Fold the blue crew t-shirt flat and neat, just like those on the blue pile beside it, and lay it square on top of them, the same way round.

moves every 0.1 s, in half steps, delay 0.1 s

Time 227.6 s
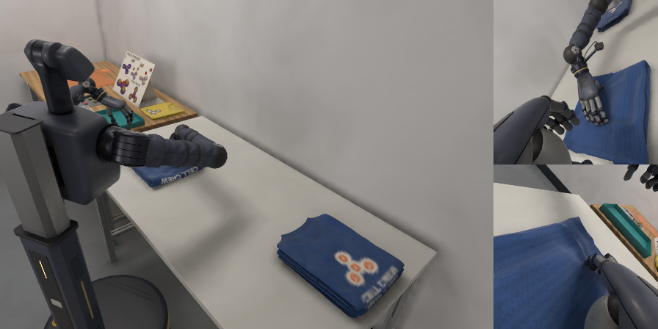C531 R408714599496600502412495546096t515464606i521630607m504630608r488631605l469625583e476657524 L359670615521598502403521513052t515486624i521419625m504420625r488419622l473417609e275668576

R500504500
hold
R500504500
R500504500
R500504500500500500500t499500500
R500504500
R500504500
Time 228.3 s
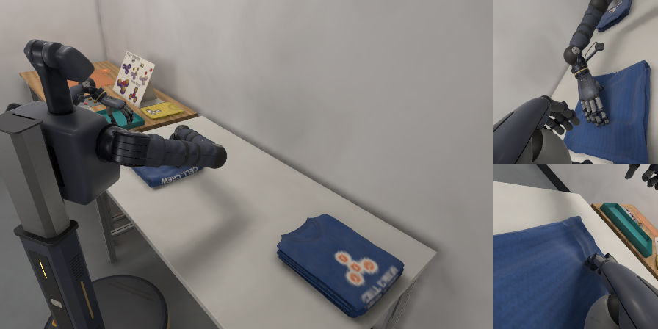C531 R408715599496600502411496546096t515463606i521630607m504630608r488631605l469625583e476657524 L359670615521598502403521513052t515486624i521419625m504420625r488419622l473417609e275668576

Rt500501500
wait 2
R502504499
R502504499500500500500
R500504500499500498500t500501502
R500504500499500496500
R500504500499500496500t500502502
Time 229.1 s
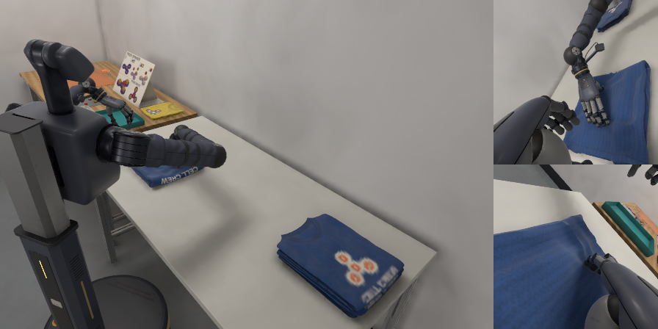C531 R408715599498600501411498546096t515463605i521630607m504630608r488631605l469625583e475657525 L359670615521598502403521513052t515486624i521419625m504420625r488419622l473417609e275668576

R500504500499500496500
hold
R500504500i500499500
hold
R500504500
Rm500499500
R500506500
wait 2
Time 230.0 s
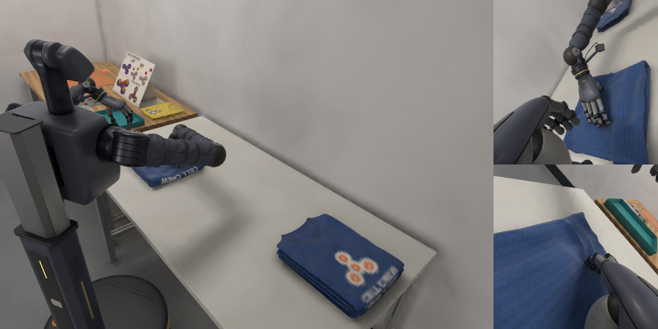C531 R408716599500600500411500546096t515463606i521630607m504631608r488631605l469625583e475657526 L359670615521598502403521513052t515486624i521419625m504420625r488419622l473417609e275668576

Ri500499501
hold
Rm500499501
Rt501502502
R502504499i500498501
R507506495499504503500
R511506490499510503500
R517506483500514500500
R520506478500516500500
R521506475500518500500
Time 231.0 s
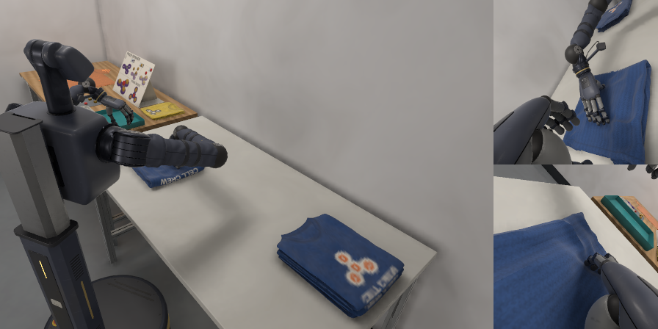C531 R410716597500600500414500551096t515464606i521629607m504631608r488631605l469625583e477657523 L359670615521598502403521513052t515486624i521419625m504420625r488419622l473417609e275668576

R523506475501520502500i500499501
R524506474501522502500
R524506472498522501500
R524506472498522501500m499499501
R524508472500522500500i500499500
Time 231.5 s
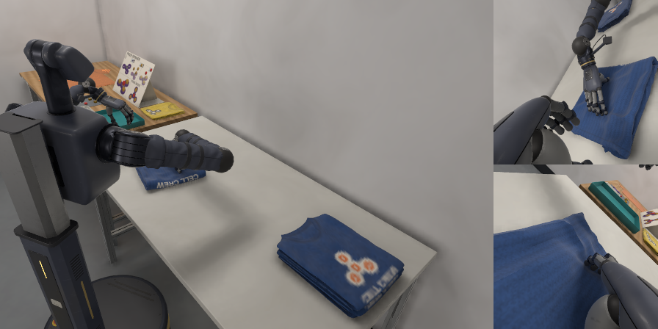C531 R415716591500600500425500566096t515464606i521630607m504630608r488631605l469625583e483656515 L359670615521598502403521513052t515486624i521419625m504420625r488419622l473417609e275668576

R526508471500522500500
R525508469501522502500t502502501
R526508471501522502500
R522506473500520500500t502502502i500500501
R521506475500518500500
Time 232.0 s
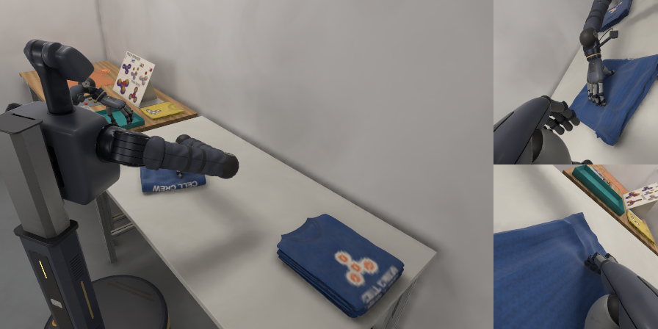C531 R421716584499600500440500580096t515464606i521629607m504631608r488631605l469625583e488656505 L359670615521598502403521513052t515486624i521419625m504420625r488419622l473417609e275668576

R516508481498514501500m500498501
hold
hold
hold
hold
hold
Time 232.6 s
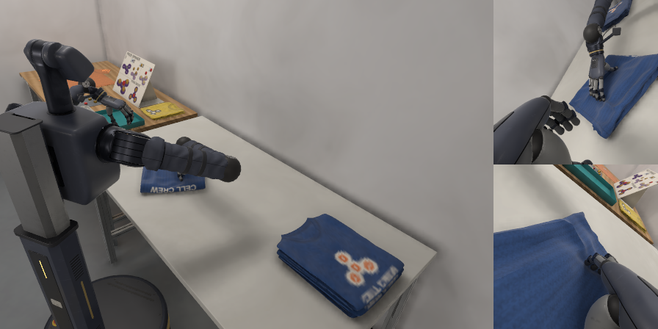C531 R424716580500600500447500585096t515464606i521630607m504631608r488631605l469625583e490656500 L359670615521598502403521513052t515486624i521419625m504420625r488419622l473417609e275668576

Ri499498501
Rm500497502
Rt500502502
Ri500499501
hold
R503508497500502500500
R510508492500508500500t500502501
R517508483502514499500
R521508477502518499500
R524508472500520500500
R524508472498522501500i500499500
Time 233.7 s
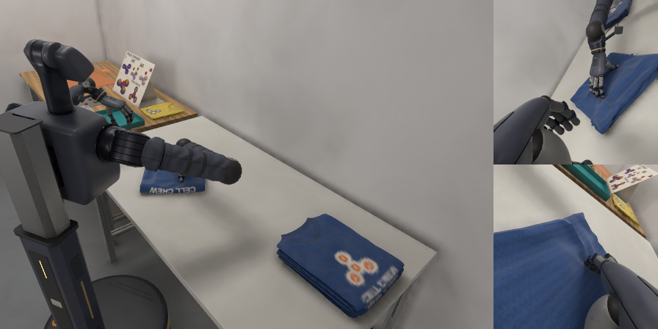C531 R427716578500600501455499589096t515464606i521630607m504630609r488631605l469625583e491656496 L359670615521598502403521513052t515486624i521419625m504420625r488419622l473417609e275668576

R526508471500524500500
R526508471500522500500t501501501
R525508469500522500500
R523508470500522500500t501500501m499498500
R524506472500522500500
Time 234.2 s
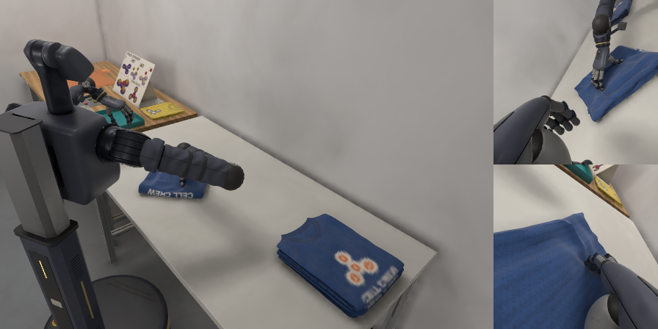C531 R433716571500600500473500596096t515464606i521629607m504630609r488631605l469625583e493656487 L359670615521598502403521513052t515486624i521419625m504420625r488419622l473417609e275668576

R526506471501522502500
R526508471501522502500i499500500
R526506471500524500500
R524506472500524500500t499501501
R524508472500522500500m500499501
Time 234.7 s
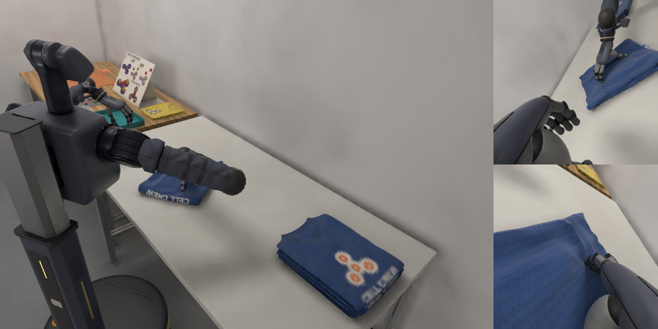C531 R439716564500600500493500600096t516463606i521629607m504630608r488631605l469625583e494655479 L359670615521598502403521513052t515486624i521419625m504420625r488419622l473417609e275668576

R524506472500522500500
R526506471500522500500m500499501
R526508471500522500500t499501501i500500501
R526508471500522500500
R524506472500522500500t498501501
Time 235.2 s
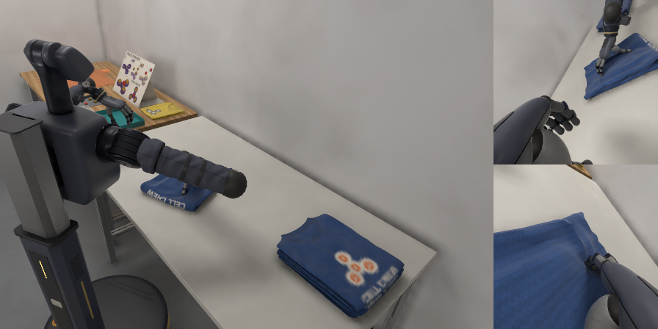C531 R445716557499600500513500599096t516464606i521630607m504630608r488631605l469625583e495652472 L359670615521598502403521513052t515486624i521419625m504420625r488419622l473417609e275668576

R524506472500522500500
R526508471500522500500i500499500
R526508471500522500500
R525506469499522498500
R525506469499522498500m499499502
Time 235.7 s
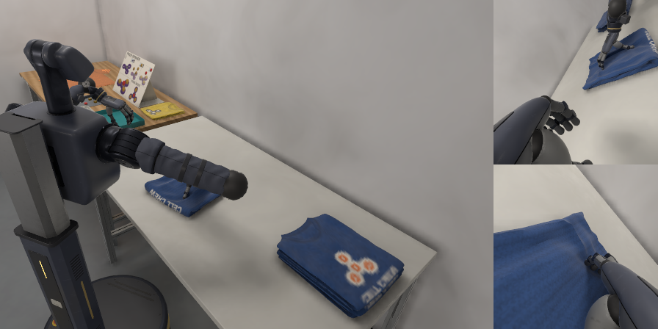C531 R451716550499600500532500595096t515464606i521630607m504630608r488631605l469625583e495649466 L359670615521598502403521513052t515486624i521419625m504420625r488419622l473417609e275668576

R526506471500522500500
R524506472500522500500
R524506472500522500500t499501500
R524506472500522500500
R524506472500522500500
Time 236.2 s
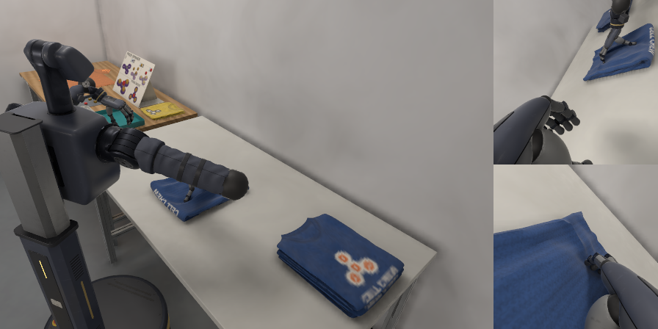C531 R457716543500600500551500586096t515463606i521630607m504631609r488631605l469625583e496645461 L359670615521598502403521513052t515486624i521419625m504420625r488419622l473417609e275668576

R526506471500522500500i500499501m498498501
R526506471500522500500
R526506471498524501500
R523506470498524501500m499498501
R525506469498524501500
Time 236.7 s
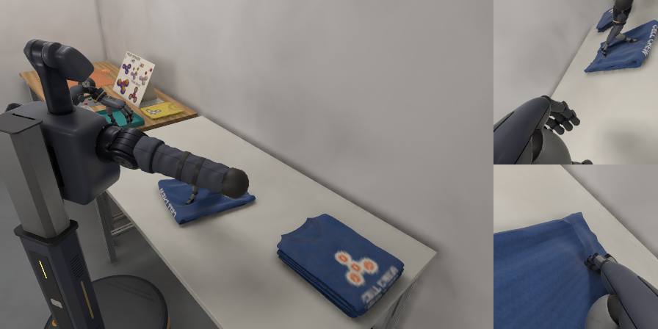C531 R463716536500600501567500574096t515463605i521630607m504631608r488631605l469625583e496641458 L359670615521598502403521513052t515486624i521419625m504420625r488419622l473417609e275668576

R525506469500522500500m499497500
R523506475500520500500
R516506481498514501500
R509506490498508501500m499499501
hold
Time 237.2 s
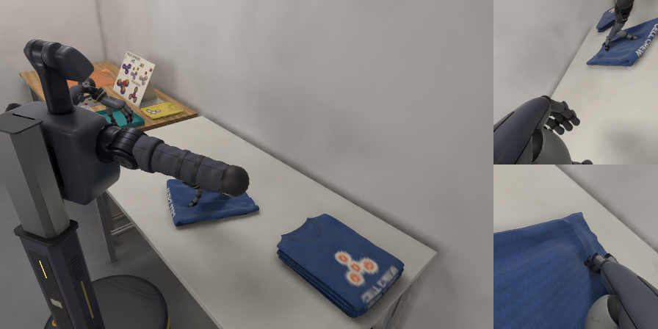C531 R468716529500600501579500561096t515463605i521629607m504629608r488631605l469625583e496637455 L359670615521598502403521513052t515486624i521419625m504420625r488419622l473417609e275668576

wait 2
Rt499501501m499499501
Ri499500500 L502498499
R501496497e500492500 L502490499e496488500
R501480497e500476500 L502474499e496472500
R502466499t499501501e500462500 L500460500e498460501
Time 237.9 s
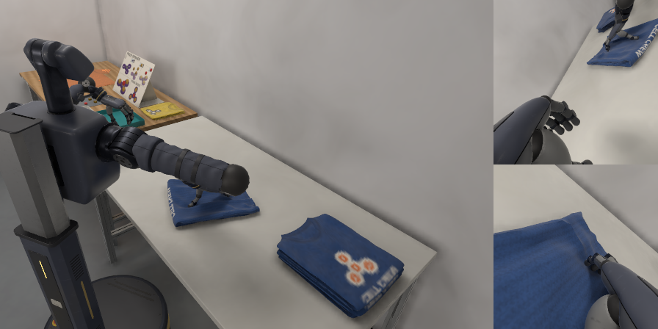C531 R468715529500600500580500560096t514463606i521630607m503630608r488631605l469625583e496637455 L359669615521598502403521513052t515486624i521419625m504420625r488419622l473417609e274667576

R502458499t500500501m501501500e500458500 L500458500e500458500
R500462500i501500500e500462500 L498466501e499464498
R498478501t501500500e500478500 L500480500e499478498
hold
hold
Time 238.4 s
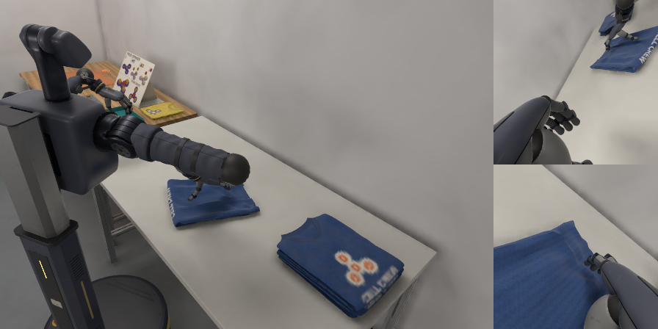C531 R468707529500600500580500560096t515464607i521630607m504630609r488631605l469625583e496627455 L359660615521598502403521513052t515486624i521419625m504420625r488419622l473417609e274657576

L500500500
hold
hold
R504488511499494498500
R507472531501486497500
R510460545503480497500
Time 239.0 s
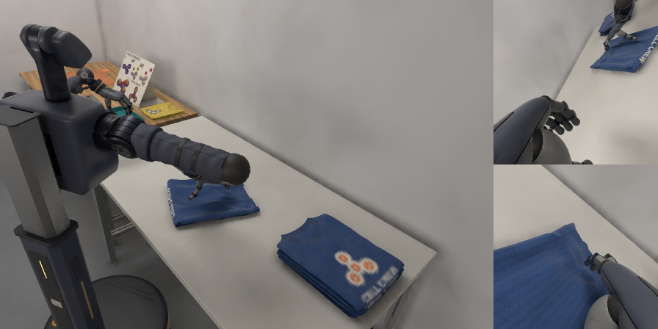C531 R469705530500600500578499563096t515464606i521630607m504630609r488631605l469625583e496627455 L359660615521598502403521513052t515486624i521419625m504420625r488419622l473417609e274657576

R511458547503480497500
R510458545501480497500
R511458547502480499500
R501462544504478499500
R487470539504474499500
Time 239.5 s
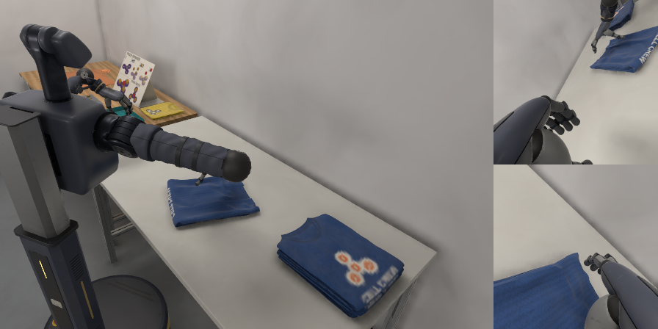C531 R472693543502600502565497576096t515464606i521630607m504630609r488631605l469625583e496625456 L359660615521598502403521513052t515486624i521419625m504420625r488419622l473417609e274657576

R478476534502474499500
R476478532502474499500
R475476535502474499500
R476476534502474499500
R476478534502472499500
